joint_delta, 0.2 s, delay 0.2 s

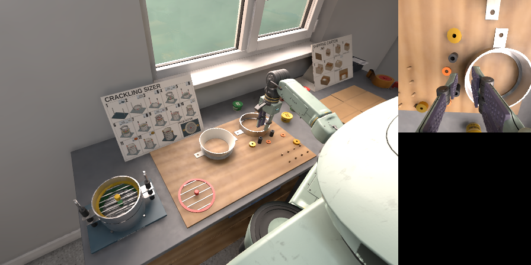R joints 80 97 -85 73 -84 97 -99, 673 -418 93, 0 1 -100, 100 5 0, 25. Torso joints 602. Base. Camera 180 211 736, 64 -35 -69, -48 -88 0

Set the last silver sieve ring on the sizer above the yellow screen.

R485496491445487491457500
